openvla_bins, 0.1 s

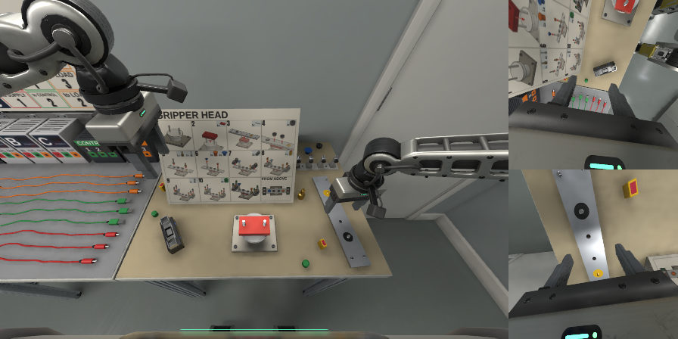R 259 112 500, 0 66 75, -99 9 -7, 78. L -200 -19 347, 0 66 75, 1 75 -66, 59. Base. Head 0 49. Camera 1360, 0 -66 -75

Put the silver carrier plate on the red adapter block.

128 129 129 128 128 128 181 128 128 128 128 128 128 138 128 128 128 128 128
